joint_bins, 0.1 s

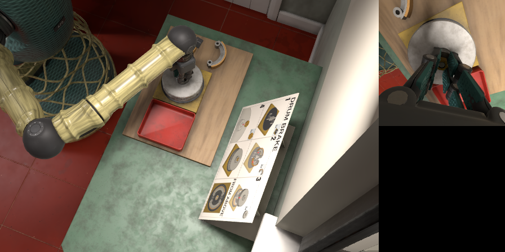R joints 109 26 87 99 -72 -92 -167, 697 38 125, 0 0 -100, 87 -49 0, 15. Torso joints 436. Camera 1115 -612 1766, -17 29 -94, 85 53 1

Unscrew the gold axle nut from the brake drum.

128 128 128 128 128 128 129 62 128
